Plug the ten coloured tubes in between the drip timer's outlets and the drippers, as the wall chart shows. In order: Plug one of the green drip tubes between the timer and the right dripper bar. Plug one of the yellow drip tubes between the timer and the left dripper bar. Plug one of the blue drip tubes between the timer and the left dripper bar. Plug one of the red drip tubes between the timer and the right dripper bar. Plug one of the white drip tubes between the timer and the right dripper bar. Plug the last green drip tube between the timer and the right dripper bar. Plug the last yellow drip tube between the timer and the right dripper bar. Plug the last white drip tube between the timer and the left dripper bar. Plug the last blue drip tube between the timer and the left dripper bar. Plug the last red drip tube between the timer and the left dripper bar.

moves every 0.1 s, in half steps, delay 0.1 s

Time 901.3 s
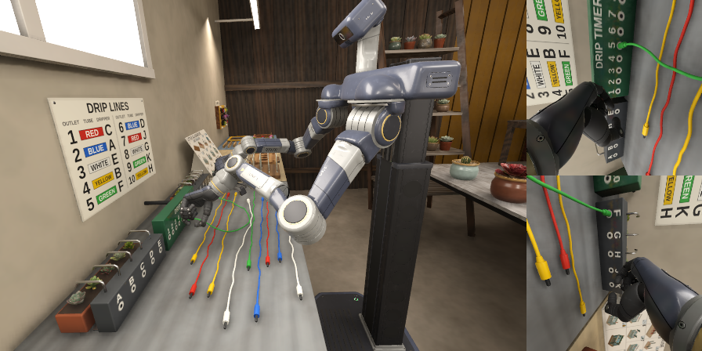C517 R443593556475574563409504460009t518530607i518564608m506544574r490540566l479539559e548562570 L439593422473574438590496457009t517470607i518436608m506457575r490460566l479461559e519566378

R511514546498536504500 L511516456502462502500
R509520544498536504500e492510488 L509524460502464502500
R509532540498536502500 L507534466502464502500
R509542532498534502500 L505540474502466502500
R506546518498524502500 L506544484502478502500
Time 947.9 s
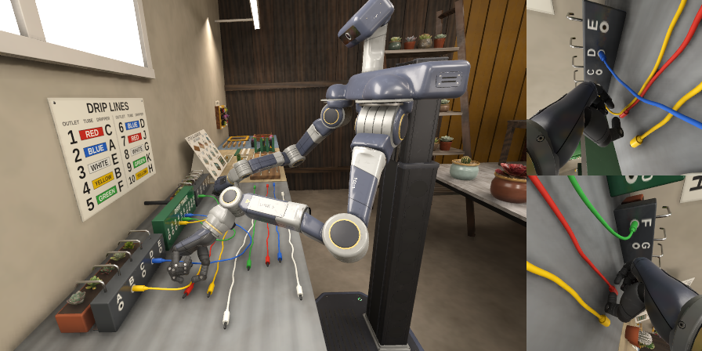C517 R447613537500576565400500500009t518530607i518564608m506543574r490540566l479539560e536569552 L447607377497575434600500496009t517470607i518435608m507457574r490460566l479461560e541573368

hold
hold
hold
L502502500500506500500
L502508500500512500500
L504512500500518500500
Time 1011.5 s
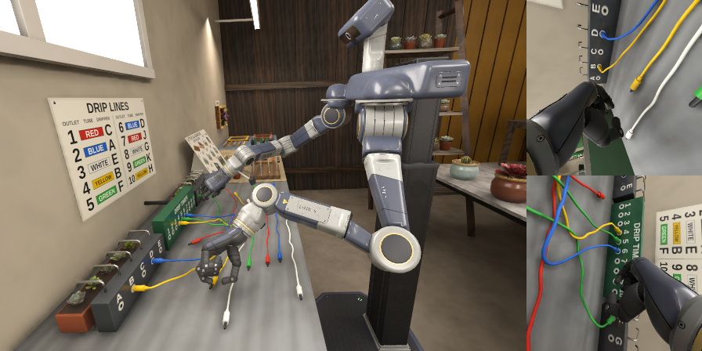C517 R440597493451578538438500421009t518530606i517565608m507543574r490540566l479539559e528558556 L467602371492575435599500488009t517470606i518436608m506457574r490460566l479461559e564579365

R557484533502528500500 L466480583500534502500e454482491
R557490533502528500500 L466486581500534500500e456482495
R557494531502528500500 L466488579502534500500e456482499
R555498533504530500500 L468490577502534500500e458482499
R555500533504530500500 L468494577502534500500e456482501
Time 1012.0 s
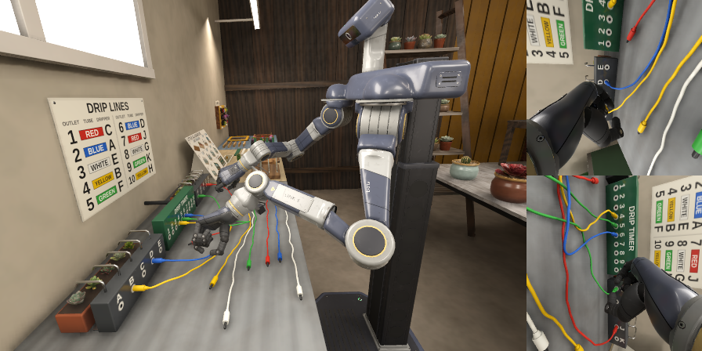C517 R456592502462578550420500439009t518530606i517565608m507543574r490540566l479539559e536564558 L456597394472575441590499457009t517470606i518436608m506457574r490460566l479461559e551574363

R557502531502528502500 L466498579500536502500e454480503
R557508533502528502500 L466500581500536502500
R555518533504528500500 L466506583502534500500
R551530529504526500500 L464512583502532500500
R540544521502524500500 L466522577502530500500
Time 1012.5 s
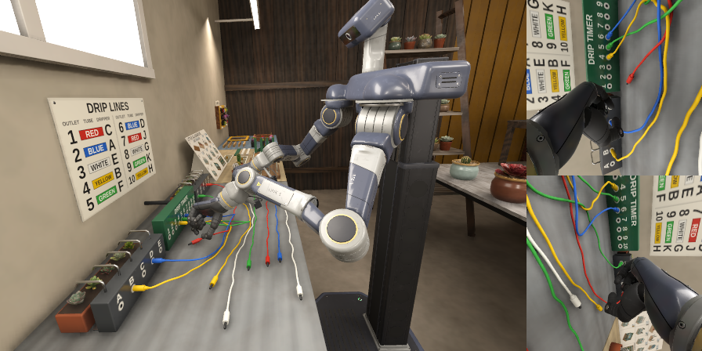C517 R471594511475576560407499463009t518530606i517565608m507543574r490540566l479539559e544571557 L445597416455576453572499430009t517470606i518436608m506457574r490460566l479461559e538569365

R526552515502520500500 L471532569502524500500
R514546508502512500500e512510492 L481538546500516502500
R508534502500506500500 L490538524
R504518500500502500500 L498524510
R502506500
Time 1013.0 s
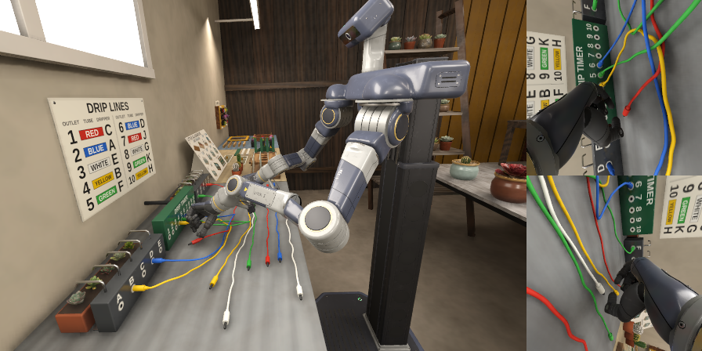C517 R477606515484576564403499477009t518530606i517565608m507543574r490540566l479539559e550575555 L437606432447576462558499418009t517470606i518436608m506457574r490460566l479461559e530568371

hold
hold
hold
L502506500504502494500
L502512500508502490500
L502516500508502490500e490486492
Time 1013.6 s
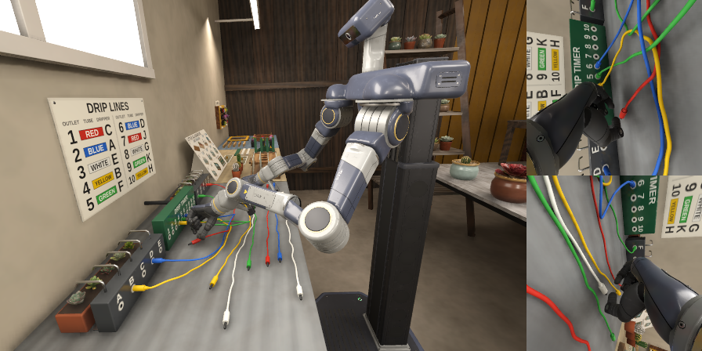C517 R477606515485575564403499477009t518530606i517565608m507543574r490540566l479539559e550575555 L438608433448577463557500418009t517470606i518436608m506457574r490460566l479461559e530568372

L502518500508504490500e490486494
L500518498
L502514498502500498500
L504508500
hold
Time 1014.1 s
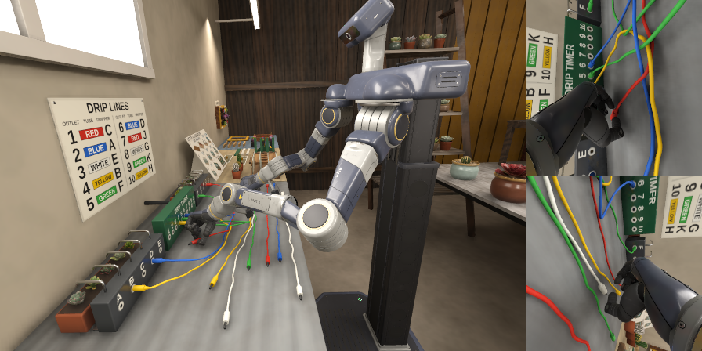C517 R477606515485575564403499477009t518530606i517565608m507543574r490540566l479539559e550575555 L438613432453582468556500417009t517470606i518436608m506457574r490460566l479461559e529566371

hold
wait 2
Lt500495500i501505500
hold
L500500500i500505500
Li500505500
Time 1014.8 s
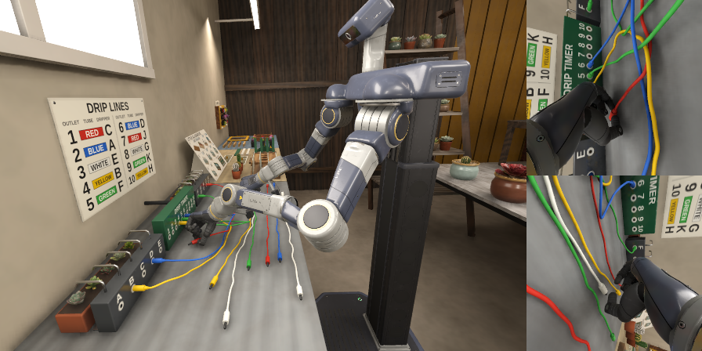C517 R477606515485575564403499477009t518530606i517565608m507543574r490540566l479539559e550575555 L438613433453582468556500417003t517466606i518440608m506457574r490460566l479461559e530567371

Lt500502499i500502499
Lt501497497i501505496m500499498r500499498l500500499
Lt501492495i502508494m500500497r500500497l501500497
Lt501490495i502509495m500500497r500500497
Lt501491497i502509497m500500497r500500497l501499497
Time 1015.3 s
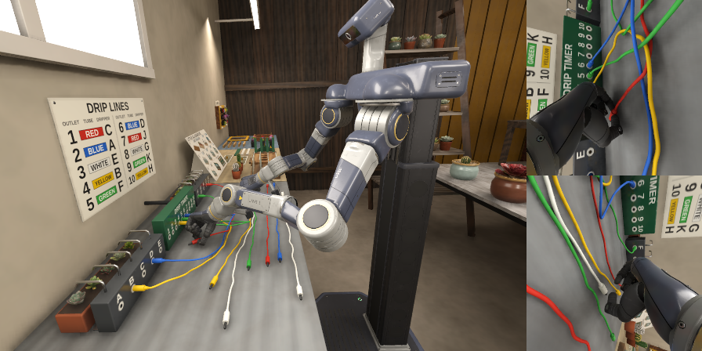C517 R477606515485575564403499477009t518530606i517565608m507543574r490540566l479539559e550575555 L437613433453582468556500417001t518466605i519442607m506457572r490460564l479461557e529566371

Lt500495498i500506498m500500497r500500497
Lt500496499i500505498m500500497r500500497l500500498
L502498500m500500497r500500497l500500498
Lm500500497l500500498
Lm500500497r500499497l500499498
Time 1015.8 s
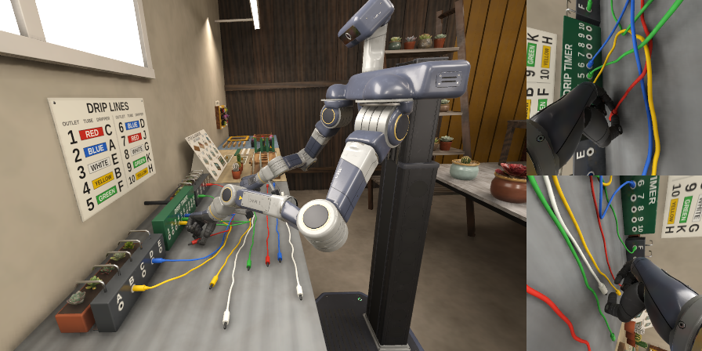C517 R477606515485575564403499477009t518530606i517565608m507543574r490540566l479539559e550575555 L438613433453582468556500417001t518466606i518442608m506457567r490460560l479460554e529566371

L502494500
L502488502m500499498l500499498
L502482502r499499499
L502476504
L502474502
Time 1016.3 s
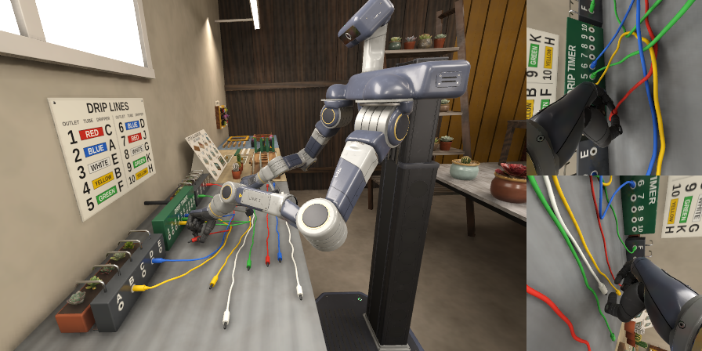C517 R477606515485575564403499477009t518530606i517565608m507543574r490540566l479539559e550575555 L438611433453582468556500417002t518466606i518442608m506456564r490459557l478459551e529566371

L502474502m500499499r500498499
L502478502
hold
hold
hold
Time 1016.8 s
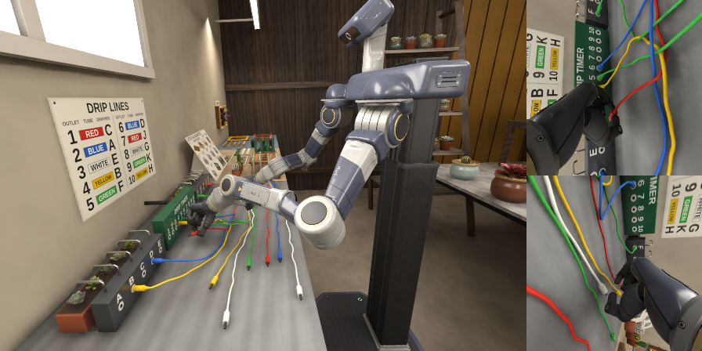C517 R477606515485575564403499477009t518530606i517565608m507543574r490540566l479539559e550575555 L438606433453582468556500417002t518466606i518442608m506455563r490457556l478459551e528564370

L498478514498506500500t501493496i502507496
L497456530494514500500t501491496i502508495
L495446548488522502500t501490496i502510495
L495450564484526502500e444448523
L500462574484530502500e447452531
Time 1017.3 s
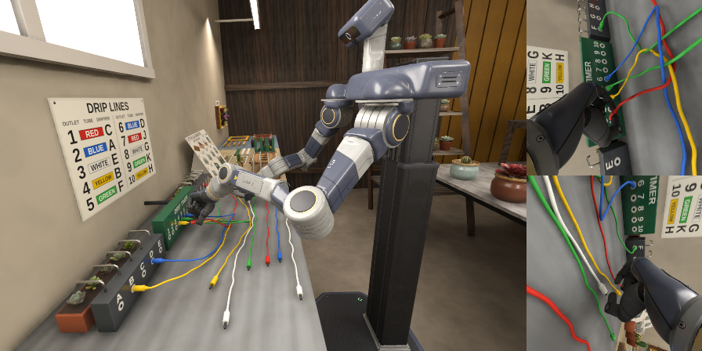C517 R477606515485575564403499477009t518530606i517565608m507543574r490540566l479539559e550575555 L436597441448580469545495411002t518465606i520442608m506455563r490457556l478459551e522559371

L508478576484532502500e455462539
L512488576482532502500t501488494i501512493e461470543
L514494578482530502500t501486492i501514491e463472549
L512504580484530502500t501489494i499512492l500499500e467476555
L506512576484532502500t503488494i498514491
